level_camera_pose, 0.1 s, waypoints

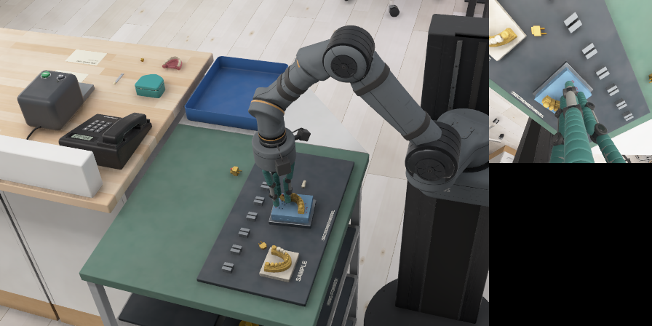R -16 1179 1190, 4 100 3, -97 3 22, 19. Base. Camera 1255, -6 66 75, 100 9 0
R496795548504600503403503522019 B500500500

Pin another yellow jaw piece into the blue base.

R497795548503600503402503521013
